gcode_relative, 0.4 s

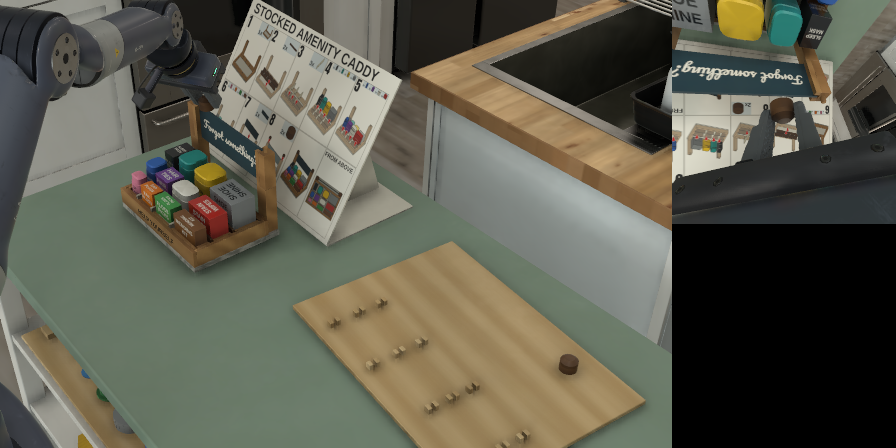R 675 431 209, 50 28 -82, -49 87 -1, 25. Base. Camera -37 -793 963, 51 63 -59, 78 -63 0

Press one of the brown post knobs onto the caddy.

G91 G1 X14.7 Y53.1 Z-2.4 A0.3 B-0.2 C0.0 S0.1
